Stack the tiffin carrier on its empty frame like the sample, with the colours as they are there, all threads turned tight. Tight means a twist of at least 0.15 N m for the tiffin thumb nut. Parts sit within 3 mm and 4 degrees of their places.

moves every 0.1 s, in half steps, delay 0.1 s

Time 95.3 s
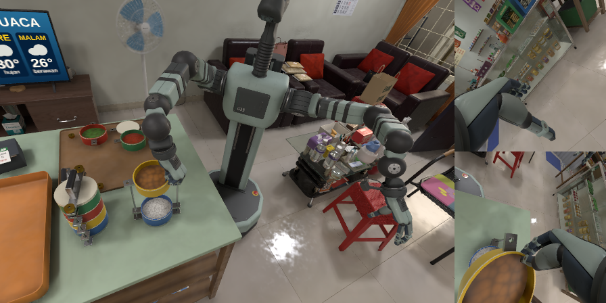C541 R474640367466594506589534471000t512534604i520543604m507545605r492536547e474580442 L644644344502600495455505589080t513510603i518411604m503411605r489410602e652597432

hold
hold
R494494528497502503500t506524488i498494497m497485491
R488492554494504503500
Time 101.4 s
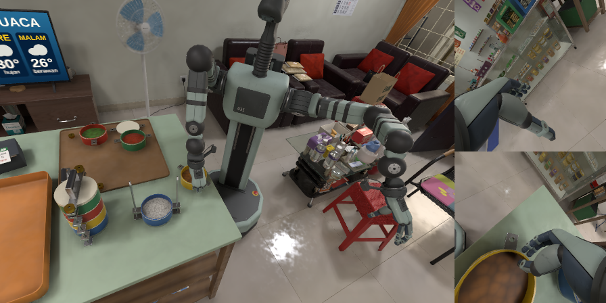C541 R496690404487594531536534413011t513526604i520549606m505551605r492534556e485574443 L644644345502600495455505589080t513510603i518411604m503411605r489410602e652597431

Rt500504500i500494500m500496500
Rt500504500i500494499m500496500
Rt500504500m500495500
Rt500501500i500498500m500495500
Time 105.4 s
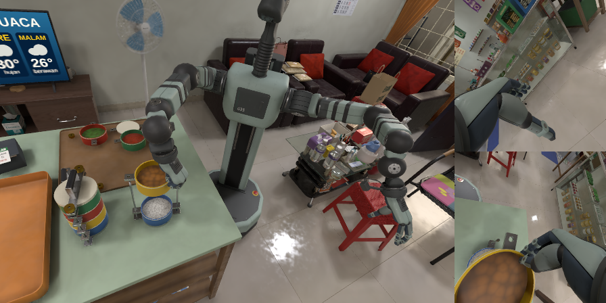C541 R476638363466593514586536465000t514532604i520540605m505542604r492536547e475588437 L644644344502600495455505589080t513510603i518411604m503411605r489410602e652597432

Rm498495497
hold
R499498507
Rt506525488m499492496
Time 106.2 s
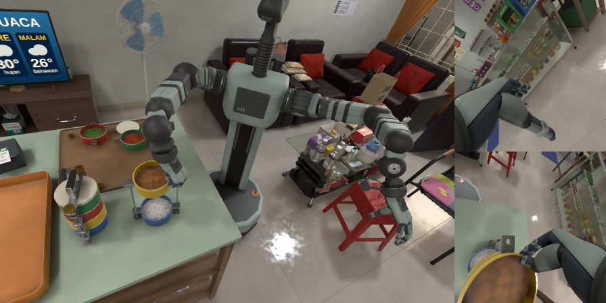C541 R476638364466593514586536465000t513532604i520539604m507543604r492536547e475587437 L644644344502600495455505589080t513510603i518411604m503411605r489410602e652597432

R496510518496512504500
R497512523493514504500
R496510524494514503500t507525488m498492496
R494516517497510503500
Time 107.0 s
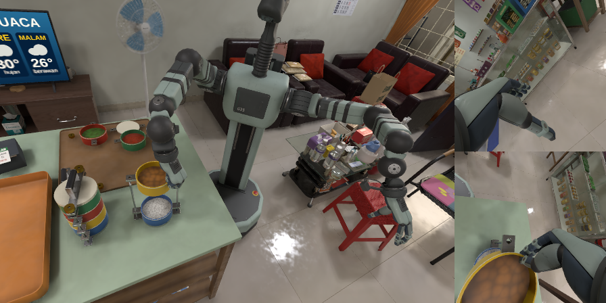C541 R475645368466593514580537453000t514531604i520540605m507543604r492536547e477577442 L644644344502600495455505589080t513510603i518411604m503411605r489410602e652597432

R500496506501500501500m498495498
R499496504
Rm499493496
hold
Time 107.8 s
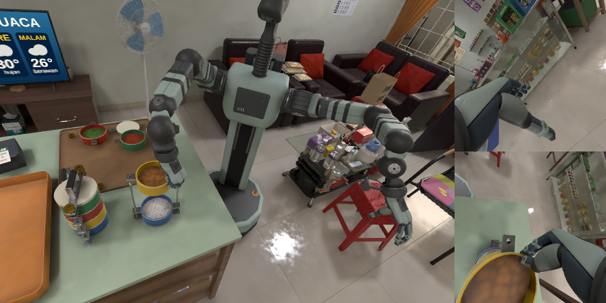C541 R475644368465593513581537454000t513532604i520540605m506543604r492536547e477577442 L644644344502600495455505589080t513510603i518411604m503411605r489410602e652597432

R500502500493500501500
R500504503
R499504501t507525488
R499506501
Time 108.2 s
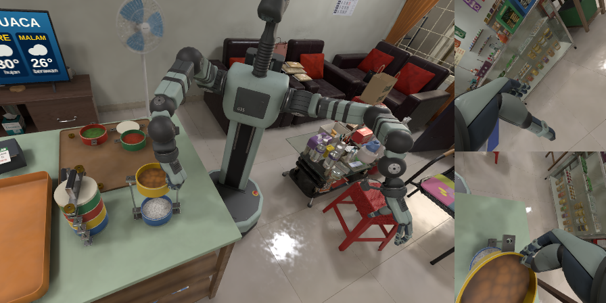C541 R475645367465593510581535452000t513532604i520540605m506543604r492536547e477576443 L644644345502600495455505589080t513510603i518411604m503411605r489410602e652597432

R500506503
R500504503
R499506504
R499506504
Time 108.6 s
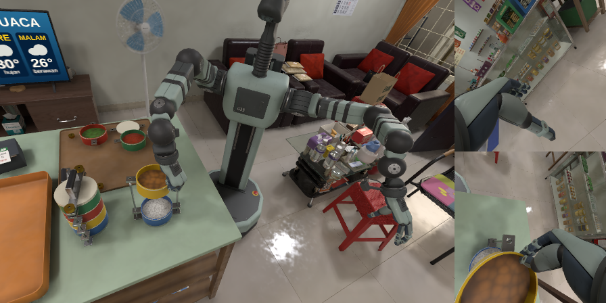C541 R475647367465593510581535452000t514532604i520540605m506543604r492536547e477577442 L644644344502600495455505589080t513510603i518411604m503411605r489410602e652597432

hold
hold
hold
R501498504503498503500
R503498506504496504500
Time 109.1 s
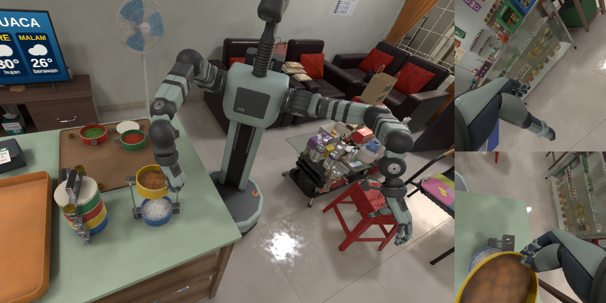C541 R475648367465593510580536452000t514532604i520540605m506543604r492536547e477578442 L644644344502600495455505589080t513510603i518411604m503411605r489410602e652597432

hold
R500498503500496500500
R500498503501496499500
R499498504501498499500
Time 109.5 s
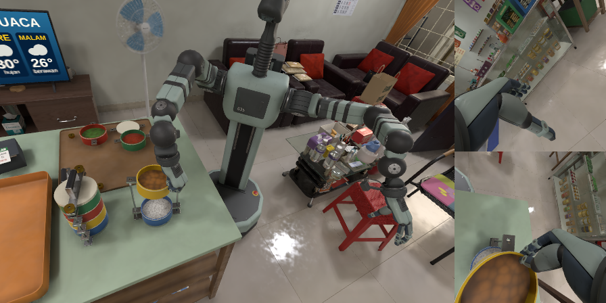C541 R475648367463592511582537456000t514532604i520540605m506543604r492536547e478579441 L644644344502600495455505589080t513510603i518411604m503411605r489410602e652597432

R499496504501500499500
R499496504500502497500
hold
hold
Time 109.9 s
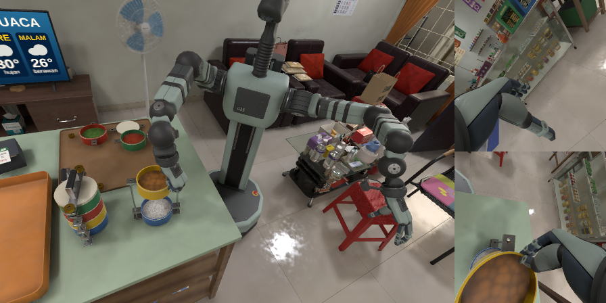C541 R475648367465593511582536456000t514532604i520540605m506543604r492536547e477579441 L644644344502600495455505589080t513510603i518411604m503411605r489410602e652597432

hold
Rt508525488m499493497
hold
R499496501
hold
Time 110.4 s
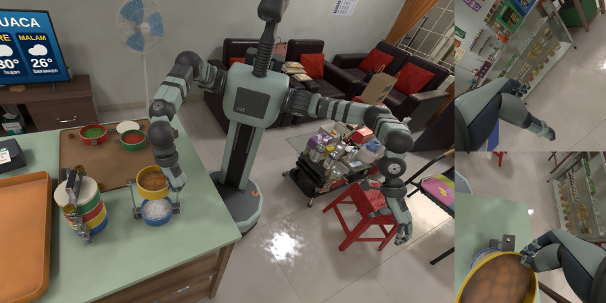C541 R475648367466593511582536456000t514531604i520540605m506543604r492536547e477579441 L644644344502600495455505589080t513510603i518411604m503411605r489410602e652597432

hold
hold
R499522504501500501500
R499546504503500500500
R500560503
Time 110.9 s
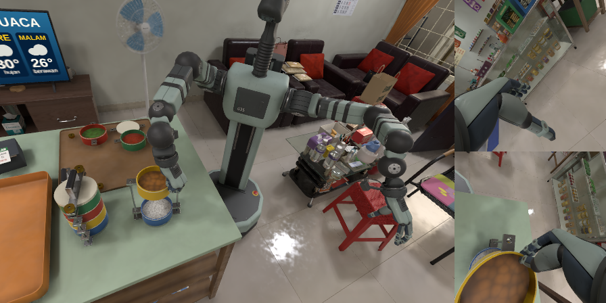C541 R475650367465593512582536456000t514532604i520540605m506543604r492536547e477580441 L644644345502600495455505589080t513510603i518411604m503411605r489410602e652597432

R499564501501500499500
R499568504
R499564504501500499500
R501554504
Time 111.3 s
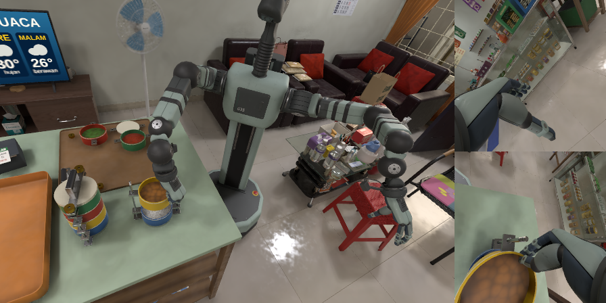C541 R475665367467593513583536456000t514531604i520540605m506543604r492536547e476587437 L644644344502600495455505589080t513510603i518411604m503411605r489410602e652597432

R500542503501500499500
R499522504
hold
hold
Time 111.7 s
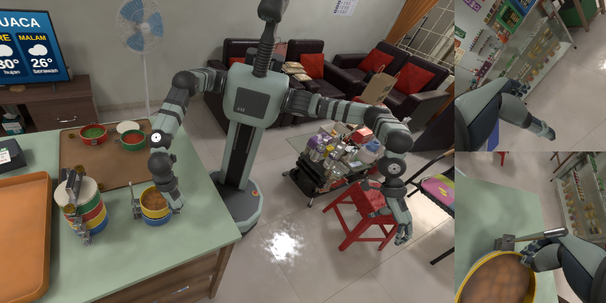C541 R475675367468594514583535457000t515531604i520540605m506543604r492536547e475593435 L644644344502600495455505589080t513510603i518411604m503411605r489410602e652597432

R500496503
hold
hold
R497498503
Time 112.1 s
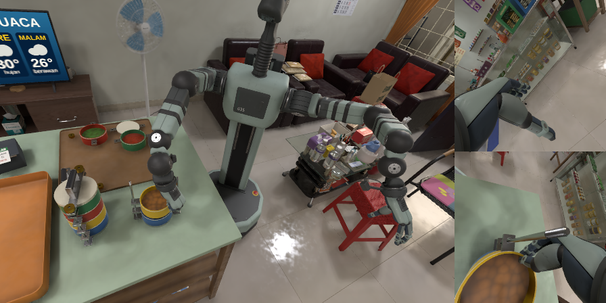C541 R475675367468594514583535457000t515531604i520540605m506543604r492536547e475593435 L644644344502600495455505589080t513510603i518411604m503411605r489410602e652597432

R497500503
R497500503
R499500504
R499502504
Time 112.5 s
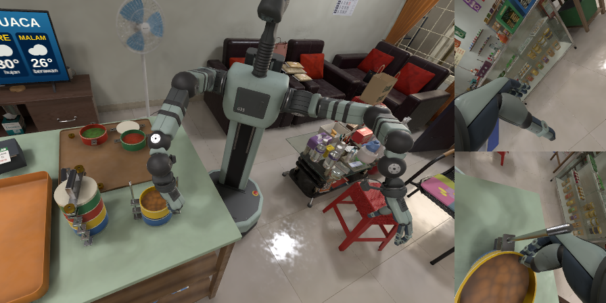C541 R475676367468594514583535457000t515531604i520540605m506543604r492536547e475594434 L644644344502600495455505589080t513510603i518411604m503411605r489410602e652597432

hold
R500500503
R500502503
hold
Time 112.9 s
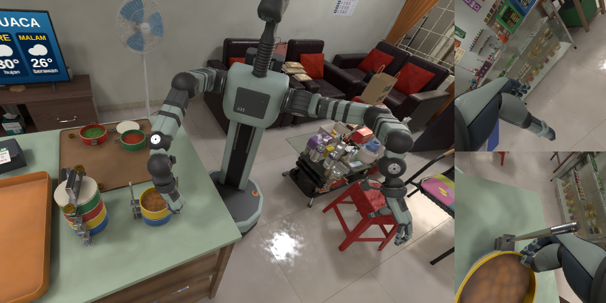C541 R475677367468594514583535457000t515531604i520540605m506543604r492536547e475595434 L644644344502600495455505589080t513510603i518411604m503411605r489410602e652597432

R499500504
hold
hold
hold
R500500503500498500500t504513495i497492496m499496498
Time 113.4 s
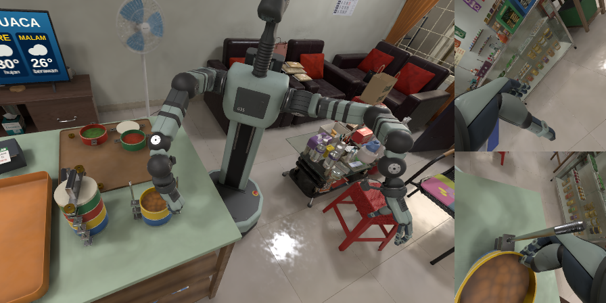C541 R474677367468594514583535457000t514531604i520540605m506543604r492536547e475595434 L644644345502600495455505589080t513510603i518411604m503411605r489410602e652597432

Rt500501500i500500501m500499500
Rt500499500m500501500
Ri500501500
Rt501500500m500502500
R499498504t501500499i500501499m500502500
Rt501496499i500506499m500506500
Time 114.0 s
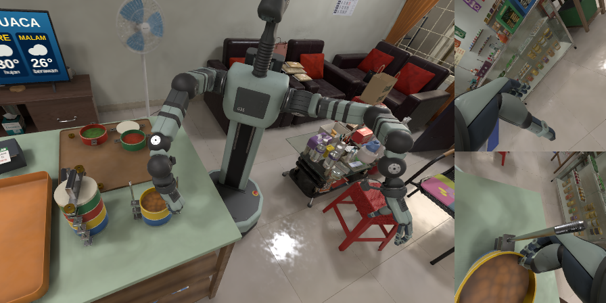C541 R475677367468594514584535458002t514529605i520542605m506544604r492536547e475595434 L644644344502600495455505589080t513510603i518411604m503411605r489410602e652597432

R499492504500502500500t500492499i502514500m500509501r500499504
R500472503t499490500i500516501m500512501r500498505
R499448501t498492500i500513501m500511501r500498506
R499422501t499496500r500499505
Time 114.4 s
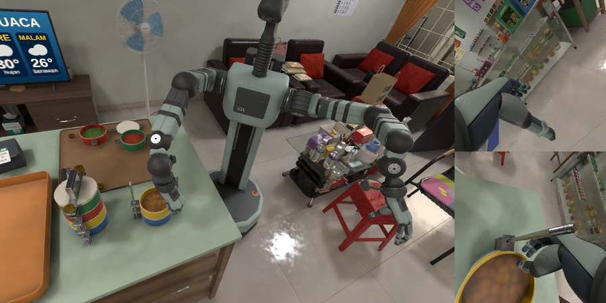C541 R475675367468594514583535457019t514522604i521554605m506553605r492535550e475593435 L644644344502600495455505589080t513510603i518411604m503411605r489410602e652597432

R500406503t499499500i500502500
R499396504
R494396506
R480412517500506500500r500500501
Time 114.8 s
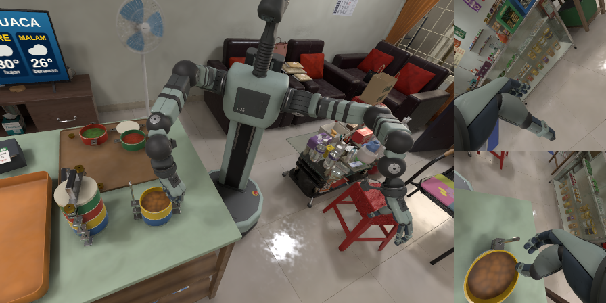C541 R475655367468594514583535457029t513518604i520560605m506560605r492534555e475585439 L644644345502600495455505589080t513510603i518411604m503411605r489410602e652597432

R459434532500514500500
R436472549500520500500
R422506560500524500500e466464542
R417522564501528499500
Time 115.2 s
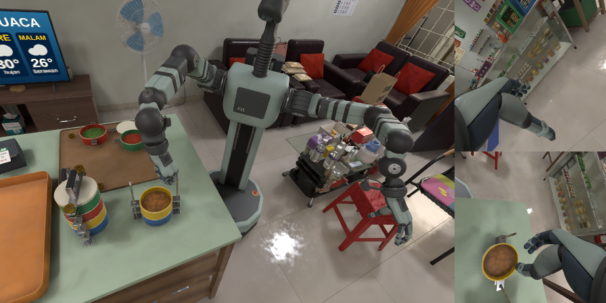C541 R466641373469594517579535449029t513518604i520560605m506560605r492533556e472575446 L644644344502600495455505589080t513510603i518411604m503411605r489410602e652597432

R417524564501528499500
R416524563500528500500
R416522563500528500500
R416522563500528500500
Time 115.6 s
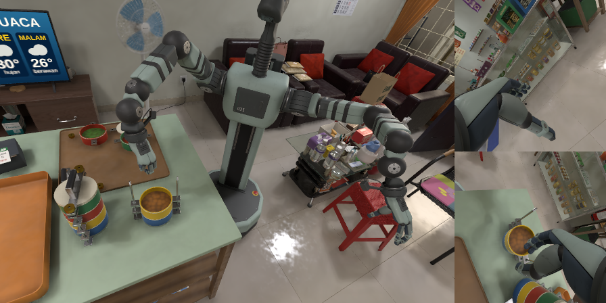C541 R448646387474594523566535434029t513518604i520560605m506560605r492534556e463569455 L644644345502600495455505589080t513510603i518411604m503411605r489410602e652597432

R416522566500526500500
R416524566500526500500
R416522563501528501500
R416522563501528501500
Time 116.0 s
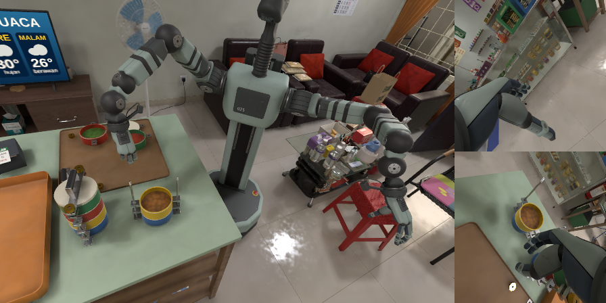C541 R429652401480594528551534421029t513518604i520560605m506560605r492534556e455568463 L644644345502600495455505589080t513510603i518411604m503411605r489410602e652597432

R419522563500526500500
R419524563500526500500
R416524563500528500500
R416522563500528500500
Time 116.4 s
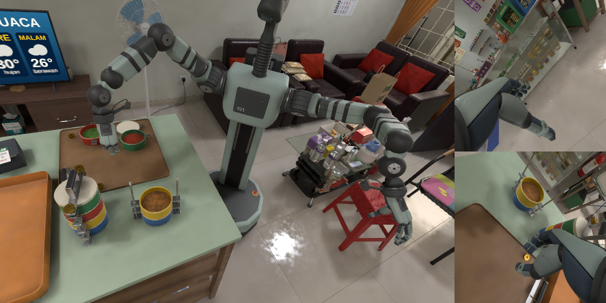C541 R409658416487594533531535412029t513518604i520560605m506560605r492534556e445572471 L644644345502600495455505589080t513510603i518411604m503411605r489410602e652597431

R417522564500528500500
R417522564500526500500
R417522564500526500500
R419522563500528500500
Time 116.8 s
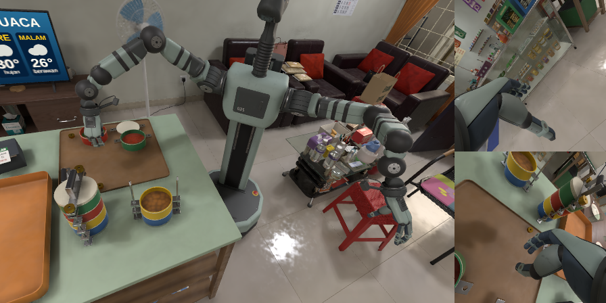C541 R390663430495594534512535407029t513518604i520560605m506560605r492534556e436578478 L644644345502600495455505589080t513510603i518411604m503411605r489410602e652597431

R419524563500528500500
R419522563500528500500
R420524561501526501500
R430534554500522503500
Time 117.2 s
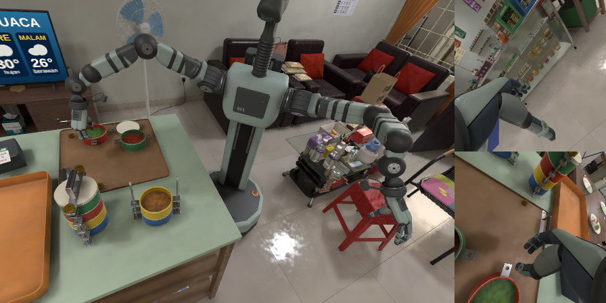C541 R374668442503594535494535406029t513518604i520560605m506560605r492534556e430586482 L644644345502600495455505589080t513510603i518411604m503411605r489410602e652597431

R444542543499518501500
R469544525500510500500
R491542508
R501524501
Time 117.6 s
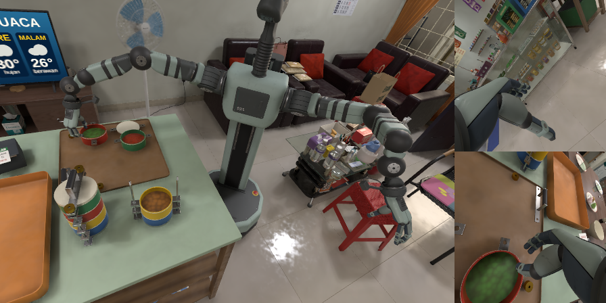C541 R362677451507594534482535408029t513518604i520560605m506560605r492534556e424600485 L644644345502600495455505589080t513510603i518411604m503411605r489410602e652597431

hold
hold
hold
hold
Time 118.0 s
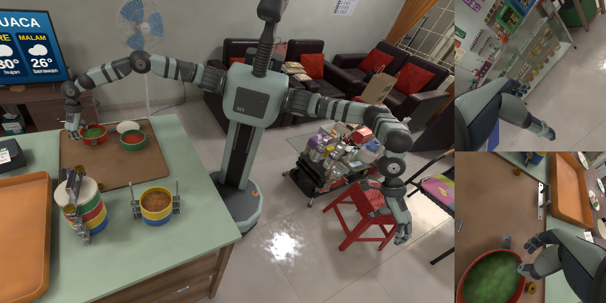C541 R361680451507594534481535408029t513518604i520560605m506560605r492534556e423602485 L644644345502600495455505589080t513510603i518411604m503411605r489410602e652597431

hold
hold
R506498500
R507498499
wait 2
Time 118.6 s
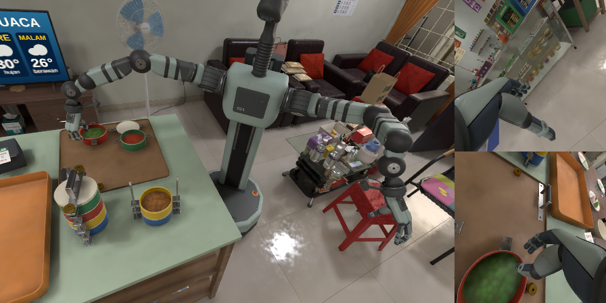C541 R362680451507594534482535408029t513518604i520560605m506560605r492534556e424602485 L644644345502600495455505589080t513510603i518411604m503411605r489410602e652597431

R500516503499502501500m500499500
R499534507497502500500t500504500i500496500m500495500
R500540506
R500534503t500504500i500496500m500495500
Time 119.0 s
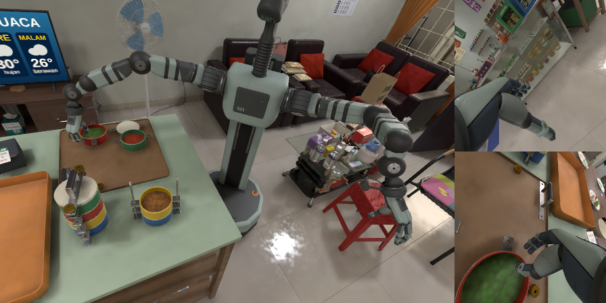C541 R362684451507594533481534408027t513519604i520559605m506558605r492534556e423604485 L644644345502600495455505589080t513510603i518411604m503411605r489410602e652597431

R501518501t500504500i500496500m500495500
Ri500496500m500495500
Rt500503500i500496500m500495500
R503498503t500504500i500495500m500494500
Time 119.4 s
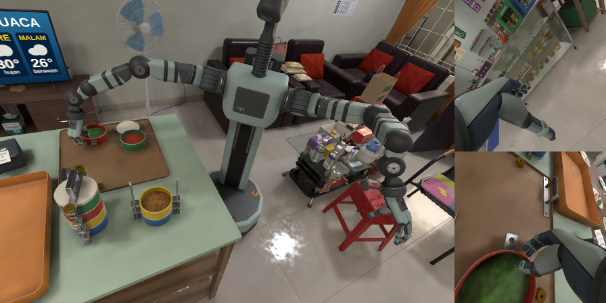C541 R362689451507594533481534408015t513524604i520553605m506551605r492534556e422608485 L644644345502600495455505589080t513510603i518411604m503411605r489410602e652597431

Rt500504500i500495500m500494500
Rt500504500i500495500m500494500
Rt500504500i500495500m499495500
Rt500504500i499495500
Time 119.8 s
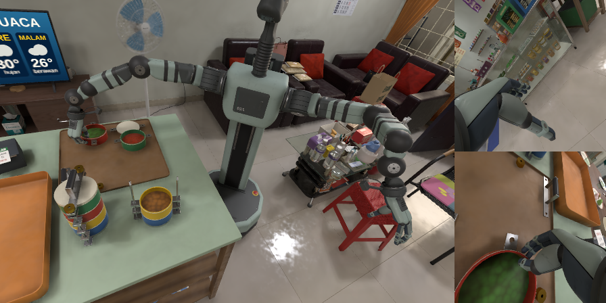C541 R362689452507594533481534408005t513528604i520548605m506545606r492534556e422608485 L644644345502600495455505589080t513510603i518411604m503411605r489410602e652597431

Rt500501500
Rt501509497i499497498m500495497r500500499
Rt502518493i498494496m499491494r500500497
Rt503523489i498491495m499488492
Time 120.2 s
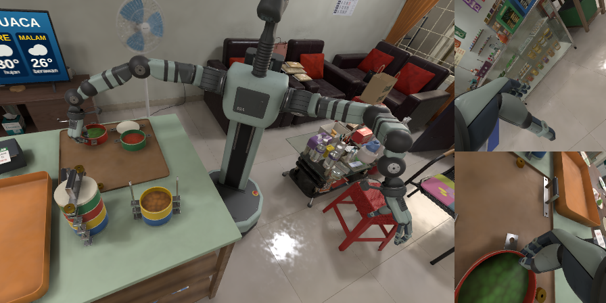C541 R362689452507594533481534408000t513530605i519543605m505543606r492534555e422608485 L644644345502600495455505589080t513510603i518411604m503411605r489410602e652597431

Ri498493497
Rm500487493r500500498
R503492500r500500498
R503472500i499493497r500500498
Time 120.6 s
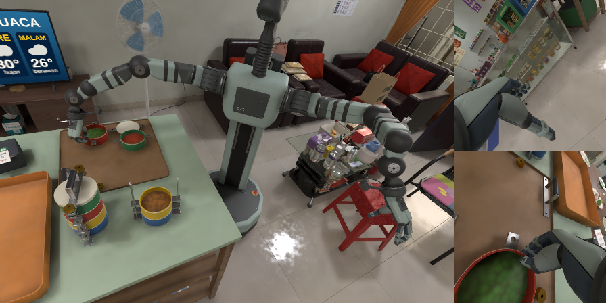C541 R362689452507594533481534408000t513532604i518542604m505543605r492534552e422608485 L644644345502600495455505589080t513510603i518411604m503411605r489410602e652597431

R509450497500498500500t502521490i499492496r500500498
R528434481500490500500
R551428464501482501500t500521490r500500498
R568434453503478500500
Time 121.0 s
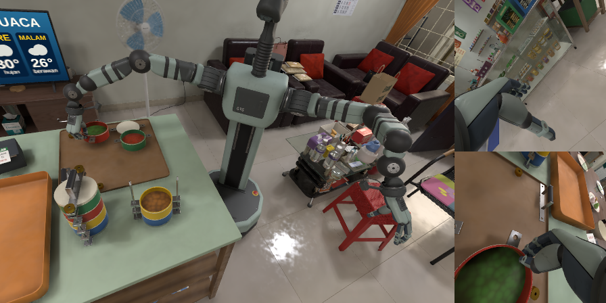C541 R365679448505594533486533407000t514532604i519542604m505542606r492534550e426595484 L643644345502600495455505589080t513510603i518411604m503411605r489410602e652597431

R578446446503474500500
R581452443501472499500r500501499
R580452444501472499500
R580452444501472499500
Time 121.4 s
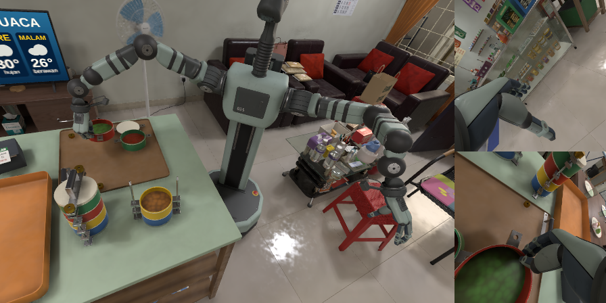C541 R382667436498594534504534406000t514532604i519542604m505542606r492534548e434581478 L644644344502600495455505589080t513510603i518411604m503411605r489410602e652597431

R580452441500470500500e537460478
R580454441500470500500t500521490i498493497r500501499
R581456443501472499500
R581458443501472499500
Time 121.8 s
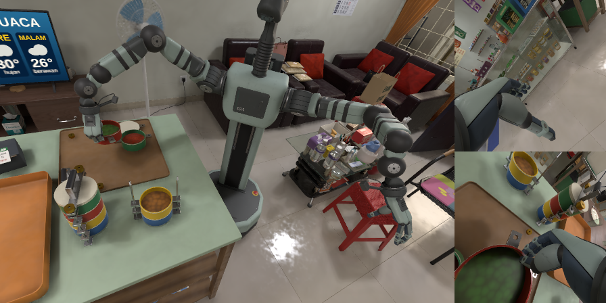C541 R397659424491594533523534409000t514532604i519542604m505542606r492535548e441574475 L644644345502600495455505589080t513510603i518411604m503411605r489410602e652597431

R581458440500472500500
R581460440501472501500
R583462441503472500500
R581464443501472499500
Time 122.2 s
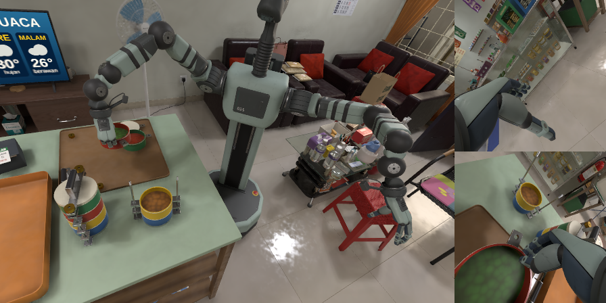C541 R415650410484594530542535416000t514532604i518543604m505542606r492535547e450568469 L644644345502600495455505589080t513510603i518411604m503411605r489410602e652597431

R581466440500472500500
R581468440500472500500t499521491r500501500
R583470441500472500500
R583472441500472500500
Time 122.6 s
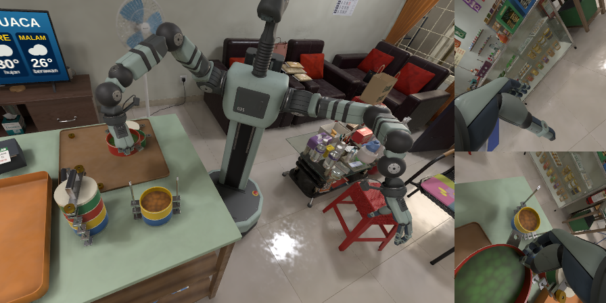C541 R433643397477594527559535428000t514532604i518543604m505542606r492536547e458567462 L644644345502600495455505589080t513510603i518411604m503411605r489410602e652597432

R583474441501470501500
R583476441501470501500
R584476440500472500500
R584476440500472500500
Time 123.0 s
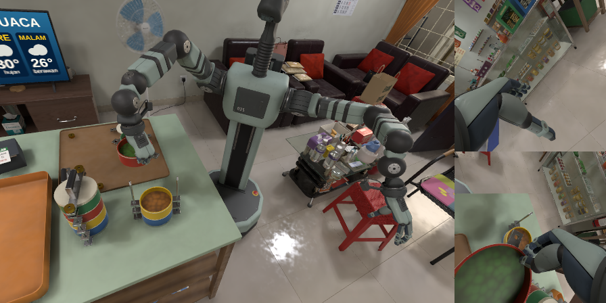C541 R454637381471593520576536445000t513532604i518543604m505542606r492536547e467571451 L644644344502600495455505589080t513510603i518411604m503411605r489410602e652597432

R581476443500472500500t498521490m499488492
R574482447500474500500
R564490454500478500500
R543504472500486500500
